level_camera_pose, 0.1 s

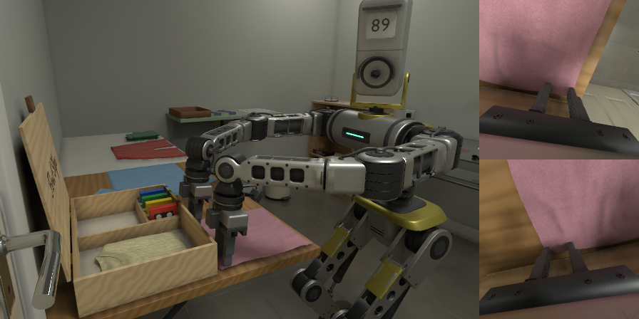R -125 403 797, -10 99 -5, 45 0 -89, 33. L -36 404 629, -9 99 -5, 45 0 -89, 33. Base. Camera 423, 0 27 96, 100 -1 0
R469601449490599495545500411033 L491601407491599495545500411033 B500500500

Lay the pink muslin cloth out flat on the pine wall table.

L491602407
